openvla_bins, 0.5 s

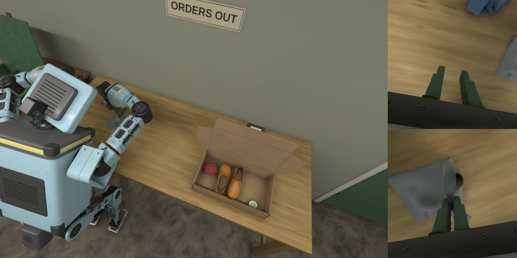R -500 -99 1260, 14 67 73, 89 23 -38, 7. L -751 -197 1261, -6 61 79, 93 31 -17, 28. Base. Camera 1071, 6 -60 -79

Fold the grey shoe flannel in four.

97 125 151 119 140 110 14 116 122 130 128 128 128 64 128 128 128
